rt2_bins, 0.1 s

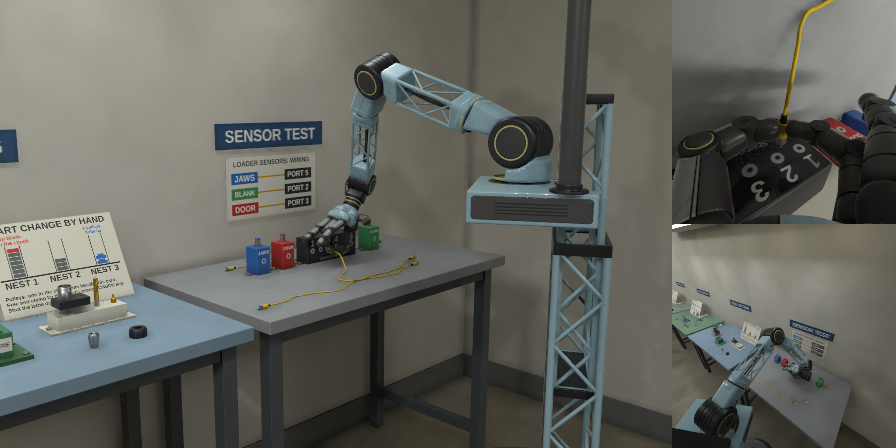R 688 -315 894, 28 49 -82, 35 75 57, 5, tips 0 -16 156, 30 95 176, 0 12 158, -30 104 173. Base. Camera 3 1891 1397, 28 -94 -17, -96 -29 0

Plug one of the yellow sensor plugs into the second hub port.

0 129 127 128 128 128 128 255 128 128 128 128 128 128 128 128 128 128 128 128 128 128 128
